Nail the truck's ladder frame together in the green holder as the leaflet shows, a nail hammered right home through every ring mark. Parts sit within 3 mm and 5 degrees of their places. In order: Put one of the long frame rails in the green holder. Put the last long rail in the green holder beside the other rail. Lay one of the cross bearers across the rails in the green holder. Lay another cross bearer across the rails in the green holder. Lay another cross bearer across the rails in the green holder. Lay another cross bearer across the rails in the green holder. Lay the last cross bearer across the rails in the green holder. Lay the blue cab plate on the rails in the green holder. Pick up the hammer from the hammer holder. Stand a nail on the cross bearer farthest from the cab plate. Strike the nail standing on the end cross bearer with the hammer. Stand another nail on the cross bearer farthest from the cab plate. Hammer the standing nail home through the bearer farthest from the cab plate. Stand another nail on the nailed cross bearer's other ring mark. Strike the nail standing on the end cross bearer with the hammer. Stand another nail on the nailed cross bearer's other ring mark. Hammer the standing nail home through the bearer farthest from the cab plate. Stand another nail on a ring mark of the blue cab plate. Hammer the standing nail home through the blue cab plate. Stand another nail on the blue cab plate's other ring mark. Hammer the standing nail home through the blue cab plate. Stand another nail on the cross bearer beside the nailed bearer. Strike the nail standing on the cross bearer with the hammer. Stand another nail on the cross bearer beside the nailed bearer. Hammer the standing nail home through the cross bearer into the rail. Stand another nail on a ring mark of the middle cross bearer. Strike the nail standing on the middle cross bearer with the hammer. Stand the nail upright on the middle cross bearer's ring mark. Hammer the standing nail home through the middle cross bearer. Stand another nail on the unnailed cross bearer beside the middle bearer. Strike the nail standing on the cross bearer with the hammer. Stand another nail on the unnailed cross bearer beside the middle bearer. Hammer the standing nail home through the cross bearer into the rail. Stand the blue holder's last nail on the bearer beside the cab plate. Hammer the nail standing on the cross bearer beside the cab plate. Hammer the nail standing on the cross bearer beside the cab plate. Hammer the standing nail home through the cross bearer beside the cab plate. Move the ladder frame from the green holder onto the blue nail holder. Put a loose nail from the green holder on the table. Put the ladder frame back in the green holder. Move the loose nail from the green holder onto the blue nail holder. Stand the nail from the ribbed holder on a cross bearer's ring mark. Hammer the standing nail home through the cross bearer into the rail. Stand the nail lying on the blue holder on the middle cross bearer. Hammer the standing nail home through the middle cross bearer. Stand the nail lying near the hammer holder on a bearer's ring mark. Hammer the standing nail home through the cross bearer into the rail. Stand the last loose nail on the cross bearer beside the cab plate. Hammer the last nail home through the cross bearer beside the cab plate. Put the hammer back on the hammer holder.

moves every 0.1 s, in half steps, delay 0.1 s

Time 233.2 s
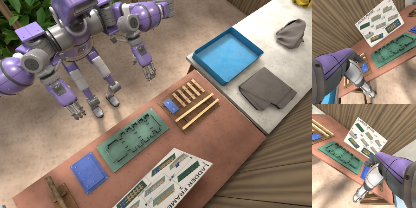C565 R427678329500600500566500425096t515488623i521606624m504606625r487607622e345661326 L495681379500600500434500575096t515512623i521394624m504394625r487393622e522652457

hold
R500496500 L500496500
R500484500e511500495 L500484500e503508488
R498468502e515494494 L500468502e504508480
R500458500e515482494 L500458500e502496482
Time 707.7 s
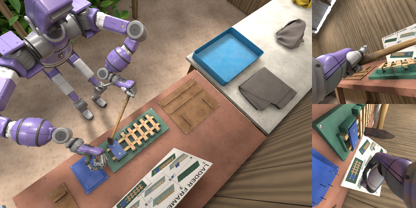C565 R454714266528541413595500531000t517539606i519551608m506543569r490541561e346677309 L487706358555554436428569496000t564403579i522463561m505459552r488459548e488665440

L504608523537500490500t500501501e500530484
L517788544596500472500t503503503e494592441
L516832552612502468500e477622413
L503656530554502486500e485562456
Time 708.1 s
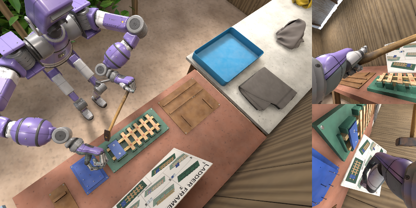C565 R454714266528541413595500531000t517539606i519551608m506543569r490541561e346677309 L489731363560566455434573518000t564403578i522463561m505459552r488459548e486679430

L493406493473500511500e510462533
L490236459423498524500e517392566
L486168444396500529500t502504505e505386563
L488334477446502514500t499500501e500448532
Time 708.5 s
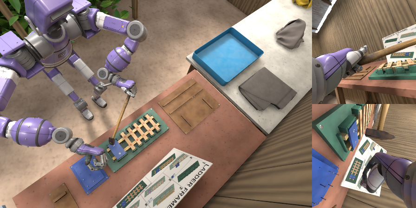C565 R454714266528541413595500531000t517539606i519551608m506543569r490541561e346677309 L487706358555554436428569496000t564403579i522463561m505459552r488459548e488665440

L504602521535500490500t500501501e500526486
L517788546598500472500e494590441
L516834554614502468500e477626415
L505662531556502484500
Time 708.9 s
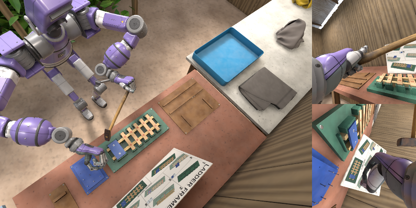C565 R454714266528541413595500531000t517539606i519551608m506543569r490541561e346677309 L488731363560566454433572518000t563402578i522463561m505459552r488459548e486679430

L493408493473500511500e511456531
L494322477452498517500
L494386483473500507500
L498464496t500501501
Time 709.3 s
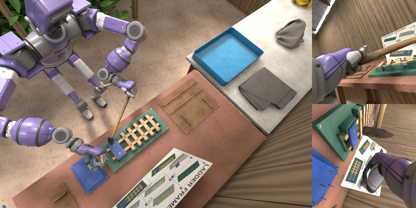C565 R454714266528541413595500531000t517539606i519551608m506543569r490541561e345677309 L487720361557561444430571508000t563402578i522463561m505459552r488459548e488672436

Lt501502501
hold
L498496500498500500500
L496466496487498505500
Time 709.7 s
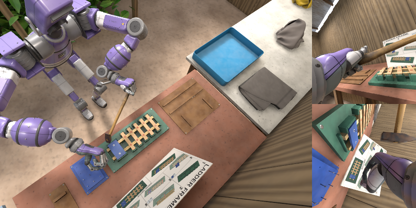C565 R454714266528541413595500531000t517539606i519551608m506543569r490541561e345677309 L487719361557561445431572509000t562403578i522463562m505459552r488459548e488671436

L493348473444498516500e499452526
L492290465423500522500e498434534
L498470500485500504500e503494508
L508714535568500483500e502572464
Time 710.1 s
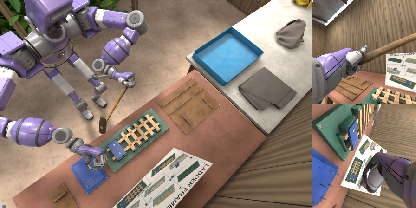C565 R454714266528541413595500531000t517539606i519551608m506543569r490541561e346677309 L486690356553545428425565486000t563403578i522463561m505459552r488459548e487664440

L517834550610500472500e488616424
L511770543591502474500t501501502e476606425
L497526510510502497500e498510496
L490310477445500520500e518420558
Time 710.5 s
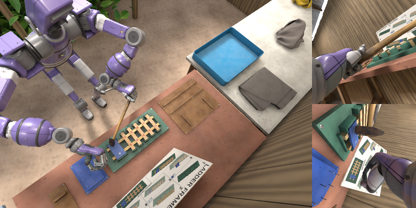C565 R454714266528541413595500531000t517539606i519551608m506543569r490541561e345677309 L488744365562568460436573524000t556394568i523461563m506461555r489465552e486681431

Re500500500 L487192450409498526500e513380568
L485218454409500522500t498501502e501408546
L496464500490500503500t499500501e503488510
L512708536570500482500t501502501e500564466
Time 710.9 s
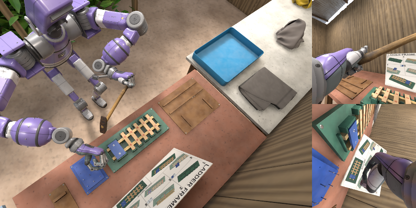C565 R454714266528541413595500531000t517539606i519551608m506543569r490541561e345676309 L486691356553545428425565486000t562402578i522463561m505459552r488459548e487665440

L519826550610500470500e486610424
L511770545593502474500e476606427
L497524510510500499500e498510496
L490310477445500520500e518418558
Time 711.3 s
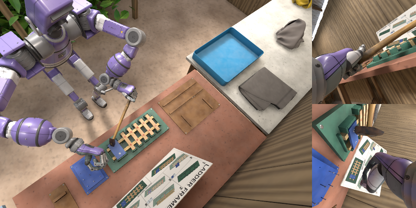C565 R454714266528541413595500531000t517539606i519551608m506543569r490541561e345677309 L488744365561568460436573524000t553394568i523461563m506461555r489465552e486680431

Re500498500 L488196448409500524500e513382566
L485218454409500522500t500501502e501404548
Re500502500 L496472502492500503500e501490508
L510706533571500480500t501501502e500566464
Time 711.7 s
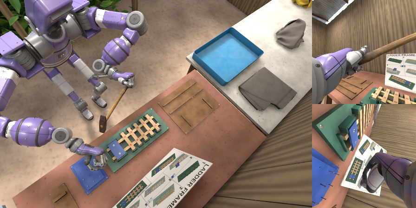C565 R454714266528541413595500531000t517539606i519551608m506543569r490541561e345677309 L486692356553545428425564485000t563403578i522463561m505459552r488459548e487664440

L518828552612500470500e488612426
L511768545591502474500e476606427
L499522510508500499500e498508496
L492310479445498520500e518414556
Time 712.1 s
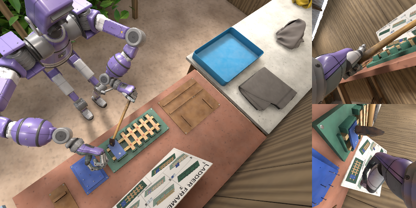C565 R454714266528541413595500531000t517539606i519551608m506543569r490541561e345677309 L488744365561568459436573525000t557394568i523461563m506461555r489464552e486681430

L489192451409498526500e512380570
L485214454409500522500t499501502e502406553
Re502494500 L496464500490500503500e503488510
L510712535572500482500t502502501e500568464
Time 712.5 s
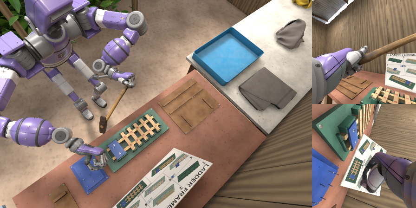C565 R454714266528541413595500531000t517539606i519551608m506543569r490541561e345676309 L486692356553545428425565486000t562402578i522463561m505459552r488459548e487665439

L519822550610502470500e486610426
L511776547593502474500e476612427
L497524510508500499500e497512494
L490308477443498520500t509510511e518418556
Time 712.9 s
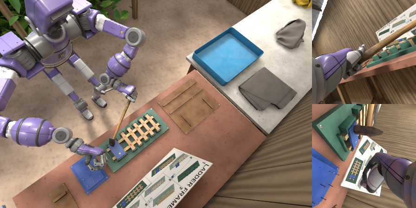C565 R454714266528541413595500531000t517539606i519551608m506543569r490541561e346676309 L488745365561568460436573524000t554394568i523461563m506461555r489465552e486681431

Re500496500 L490192449409500526500e513380568
L487214452409500522500t499501502e503402551
L496472502492500501500e503490506
L510706533571500480500t500501501e498564462
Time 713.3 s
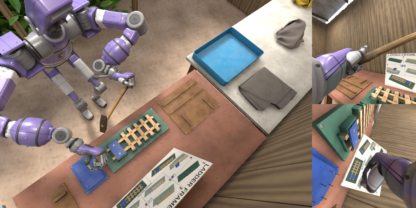C565 R454714266528541413595500531000t517539606i519551608m506543569r490541561e346675309 L486692356553545428425564485000t563403578i522463561m505459552r488459548e487664439

L516830552612500470500t502503503e486614424
L511768545591502474500e476606427
L499530510510502499500e498510496
L492308477443498520500e520416558
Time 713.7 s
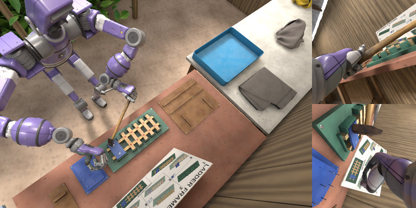C565 R454714266528541413595500531000t517539606i519551608m506543569r490541561e346676309 L488745364561568459436573525000t555394568i523461562m506461555r489464553e486681430

Re500498500 L491190453408498528500e514380572
L487222456411500522500t499501502e503412551
L496470502492500501500t499500501e503490508
L510708533570500482500t501502501e498562462
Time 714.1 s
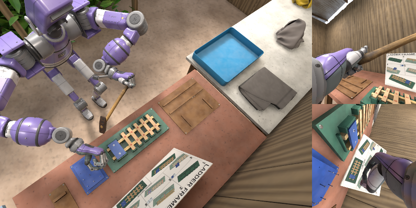C565 R454714266528541413595500531000t517539606i519551608m506543569r490541561e346675309 L486692356553545428425565486000t563402578i522463561m505459552r488459548e487665440

L517826550610500472500e486610424
L511772545593502474500e476610427
L499526510510500497500e497514494
L494340485456498515500e517424548
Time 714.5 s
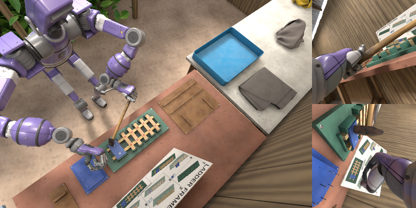C565 R454714266528541413595500531000t517539606i519551608m506543569r490541561e346675309 L488745364561568459436573525000t553393567i523461563m506461555r489464553e486681430

L496342479460500512500
L495432489t500501502
Lt501502503
Lt501501502
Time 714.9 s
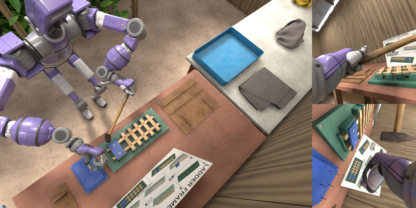C565 R454714266528541413595500531000t517539606i519551608m506543569r490541561e346675309 L487720361557561445431572509000t563403578i522463561m505459552r488459548e487671435

hold
L500496502
L500496502
L500494500
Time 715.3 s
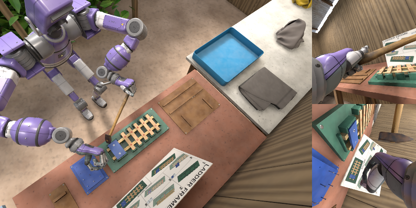C565 R454714266528541413595500531000t517539606i519551608m506543569r490541561e346675309 L487720361557562446431572509000t566404579i522463561m505459552r488459548e487671435

hold
hold
hold
Re500500500 L494362477448498516500e503460528
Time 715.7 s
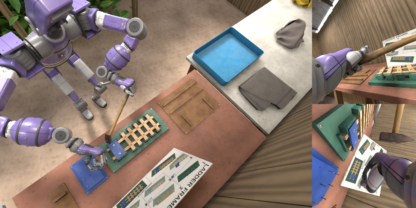C565 R454714266528541413595500531000t517539606i519551608m506543569r490541561e346675309 L487720361557562446431572509000t566404579i522463561m505459552r488459548e487671436

L490270463415498525500e500436538
L495430493471500507500t497499500e502484514
L506696533562502485500t501502502e500562466
L517826548608502472500e488612426
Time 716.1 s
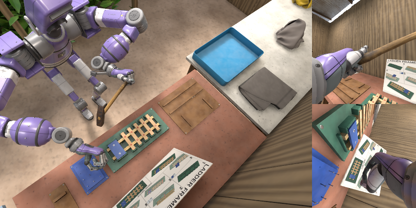C565 R453714266528541413595500531000t517539606i519551608m506543569r490541561e346676309 L486703358555553435427568494000t563402578i522463561m505459552r488459548e487669437

L513788546598500472500e474618421
L498560516521500496500e494524483
L492328481450498519500e518424554
L491202453413498527500e516384570
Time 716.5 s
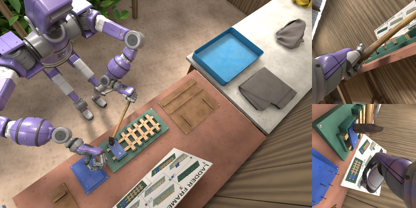C565 R454714266528541413595500531000t517539606i519551608m506543569r490541561e346675309 L488735364559565453433572517000t562400575i522462562m505459553r488460548e487675434

L485204452407500526500t499501502e502400555
L494436495479500506500e502480514
L508694533566500481500t501501501e500560466
L517822550610500470500e486610424
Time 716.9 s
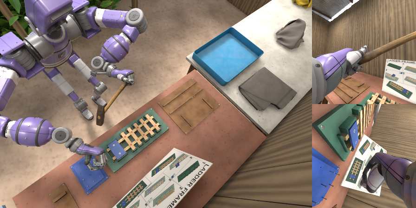C565 R453713266528540413595500531000t517539606i519551608m506543569r490541561e346675309 L486703358554552434427568494000t562402578i522463561m505459552r488459548e487669437

L513790548600502473500e474614421
L498552514519500496500e496518485
L490326481450500519500e516422552
L489198453411500526500e518384572
